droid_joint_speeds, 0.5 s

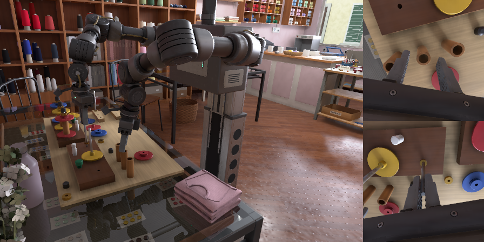R joints 100 11 -116 79 -68 14 -25, 585 -127 159, 0 0 -100, 8 -100 0, 7. L joints 97 12 -118 105 -56 -10 -33, 507 74 114, 17 -11 -98, -55 -84 0, 47. Torso joints 757. Base. Camera 855 878 548, -57 -74 -36, -80 60 4

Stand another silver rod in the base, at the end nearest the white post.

[-0.07, -0.01, -0.02, -0.05, 0.04, -0.04, -0.02, 1.00, 0.00, 0.00, 0.00, -0.01, 0.00, 0.01, -0.01, 0.57, -0.001, 0.000, 0.000, 0.000]
